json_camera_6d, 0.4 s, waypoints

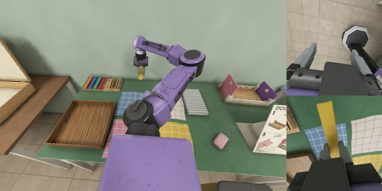R -15 -164 774, 0 67 75, 100 5 -4, 27. L -253 621 -107, 0 67 74, 7 -74 67, 94. Base. Head -86 48. Camera 687, 0 -67 -74
{"right": {"position": [-0.015, -0.164, 0.774], "rotation": [0.066, -0.743, 0.666, 0.998, 0.048, -0.045], "gripper": 0.027}, "left": {"position": [-0.253, 0.621, -0.107], "rotation": [-0.998, -0.052, 0.047, 0.070, -0.741, 0.668], "gripper": 0.094}, "base": [0.000, 0.000, 0.000], "head": [-1.501, 0.838]}

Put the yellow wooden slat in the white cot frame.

{"right": {"position": [-0.015, -0.164, 0.774], "rotation": [0.066, -0.744, 0.665, 0.998, 0.048, -0.044], "gripper": 0.022}, "left": {"position": [-0.252, 0.621, -0.107], "rotation": [-0.998, -0.052, 0.046, 0.070, -0.741, 0.668], "gripper": 0.094}, "base": [-0.129, 0.001, -0.009], "head": [-1.500, 0.838]}
